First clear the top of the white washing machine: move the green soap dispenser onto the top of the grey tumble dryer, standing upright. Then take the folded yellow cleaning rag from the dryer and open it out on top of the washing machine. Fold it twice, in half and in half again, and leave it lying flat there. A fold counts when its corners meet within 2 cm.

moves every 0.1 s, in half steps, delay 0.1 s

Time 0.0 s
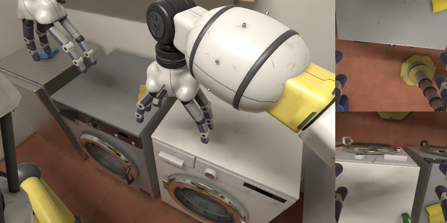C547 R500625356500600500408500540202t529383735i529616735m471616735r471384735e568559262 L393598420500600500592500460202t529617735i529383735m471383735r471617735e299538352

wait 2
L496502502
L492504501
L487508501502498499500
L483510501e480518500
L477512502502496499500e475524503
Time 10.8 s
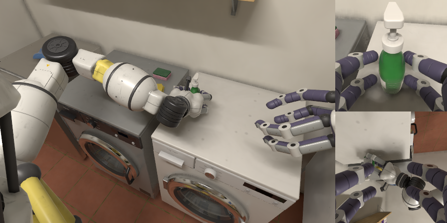C547 R574614343440564548438500422070t529452735i529547735m471547735r471452735e628617199 L526665428534553578592500461048t529535735i529461735m471457735r471541735e396596417

Lt500500499i500505500m500506500r500494500
Lt500502500i500505500m500506500r500494500
Li500500499m500506500r500494500
Lm500506500r500499500
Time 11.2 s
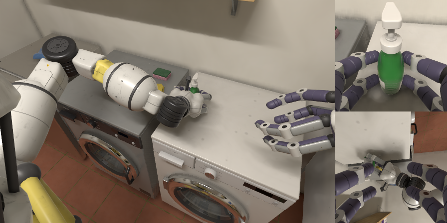C547 R574614343440564548438500422070t529452735i529547735m471547735r471452735e628617200 L526665428534553578592500461043t529534735i529465735m471462735r471536735e396596417

Lt500498499i500504499m500503499r500496499
Lt500495498i500509498m500507497r500492497
Lt500492497i500513497m500511496r500488496
Li500512497m500512496r500487496
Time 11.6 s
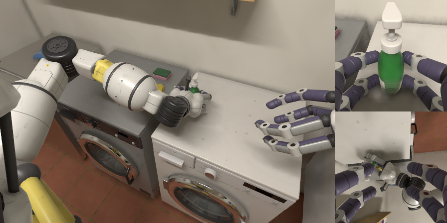C547 R574614343440564548438500422070t529452735i529547735m471547735r471452735e628617200 L526665428534553578592500461041t529532734i529466734m471464735r471535735e396596417

hold
Lm500511497
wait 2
L502478499
L499450503
L489422514
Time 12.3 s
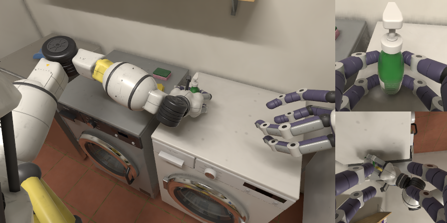C547 R574614343440564548438500422070t529452735i529547735m471547735r471452735e628617199 L526661429534553578592500460040t529532734i529467734m471464734r471534735e395594417

L473416528500496500500
L459438545500482500500e476468495
L447464557500468500500e499478494
L438486567501460502500e507492497
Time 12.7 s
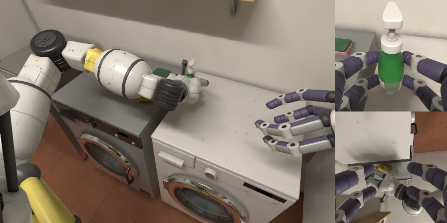C547 R574613343440564548438500422070t529452735i529547735m471547735r471452735e628617199 L518648437525553581596499471040t529532734i529467734m471464734r471534735e390588416

L430496578501460502500e502502499
L424500585503458501500e496504502
L423500583503460501500e495506502
L421500579503460501500e497488497
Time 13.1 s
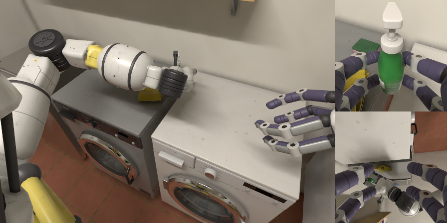C547 R574613343440564548438500422070t529452735i529547735m471547735r471452735e628617200 L502647453502553584600500498040t529532734i529467734m471464734r471534735e388589416

L418500576501460502500e496466491
L414498572503460501500e497448484
L409498567501460502500e495466489
L406500560500460500500e491474491
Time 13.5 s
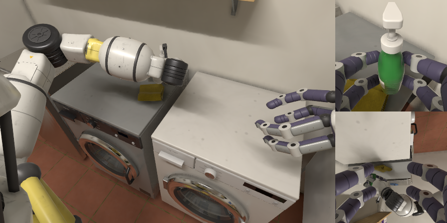C547 R574614342440564548438500422070t529452735i529547735m471547735r471452735e628617199 L484647468479553582597500524040t529532734i529467734m471464734r471534735e386582414

L401500558500458500500e491474491
L398496552503458501500e489484496
L400496547501460502500e486502502
L403502548501460502500e487514506
